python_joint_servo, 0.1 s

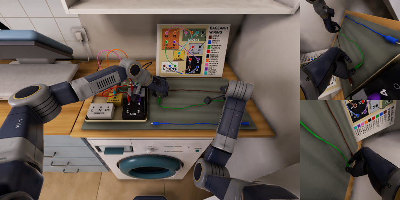R joints 0 32 19 95 -20 -78 -34, 555 -390 945, 1 -50 -87, 100 -1 2, 1, tips 15 36 124, 16 58 126, 7 45 63, -10 42 56, -22 41 52. L joints 18 80 -87 69 97 -50 -60, 583 -47 958, 37 -4 -93, 12 99 0, 11, tips 15 -28 124, 15 -66 126, 7 -43 74, -10 -40 66, -21 -39 60. Torso joints 591. Base. Head 0 48. Camera 113 0 1450, 67 0 -75, 0 -100 0
right.servo_j([-0.008, 0.551, 0.337, 1.659, -0.347, -1.363, -0.593])
right.gripper.move(0.001)
right.move_thumb(0.015, 0.036, 0.124)
right.move_index(0.016, 0.058, 0.126)
right.move_middle(0.007, 0.045, 0.063)
right.move_ring(-0.010, 0.042, 0.056)
right.move_little(-0.022, 0.041, 0.052)
left.servo_j([0.308, 1.397, -1.519, 1.198, 1.686, -0.868, -1.042])
left.gripper.move(0.011)
left.move_thumb(0.015, -0.028, 0.124)
left.move_index(0.015, -0.066, 0.126)
left.move_middle(0.007, -0.043, 0.074)
left.move_ring(-0.010, -0.040, 0.066)
left.move_little(-0.021, -0.039, 0.060)
torso.move(0.591)
base.move(0.000, 0.000, 0.000)
head.move(0.000, 0.839)

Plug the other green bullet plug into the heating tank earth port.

right.servo_j([0.015, 0.617, 0.385, 1.643, -0.264, -1.451, -0.580])
right.gripper.move(0.000)
right.move_thumb(0.017, 0.049, 0.120)
right.move_index(0.018, 0.043, 0.121)
right.move_ring(-0.011, 0.042, 0.056)
right.move_little(-0.021, 0.042, 0.051)
